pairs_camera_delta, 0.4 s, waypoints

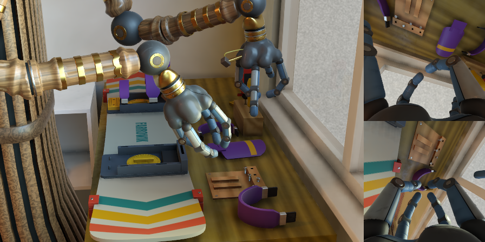R 82 62 1313, 53 74 41, 82 -32 -48, 31, tips 0 -25 179, 25 0 179, 0 25 179, -25 0 179. L 242 -70 1520, 18 90 39, -93 4 35, 14, tips 0 17 163, 145 0 158, 0 -17 163, -146 0 157. Base. Camera 743, -1 -92 -38

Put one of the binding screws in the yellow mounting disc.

R: position x=-49 y=+28 z=-68 rotation rx=-12.6 ry=-4.8 rz=+1.8 grip=-1 thumb thumb_x=+0 thumb_y=+0 thumb_z=+0 index index_x=+0 index_y=+0 index_z=+0 middle middle_x=+0 middle_y=+0 middle_z=+0 ring ring_x=+0 ring_y=+0 ring_z=+0 | L: position x=+4 y=+93 z=-44 rotation rx=-1.2 ry=-4.2 rz=+4.3 thumb thumb_x=+0 thumb_y=+0 thumb_z=+0 index index_x=+1 index_y=+0 index_z=+0 middle middle_x=+0 middle_y=+0 middle_z=+0 ring ring_x=+0 ring_y=+0 ring_z=+0 | base forward=+0 left=+0 turn_left=+0.0
